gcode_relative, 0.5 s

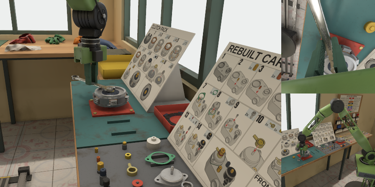R 810 174 870, -2 0 -100, 100 -7 -2, 17. Base. Camera 185 -480 1154, 77 54 -33, 58 -81 4

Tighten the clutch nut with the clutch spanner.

G91 G1 X-10.8 Y3.4 Z-0.2 A0.2 B0.2 C5.9 S0.0
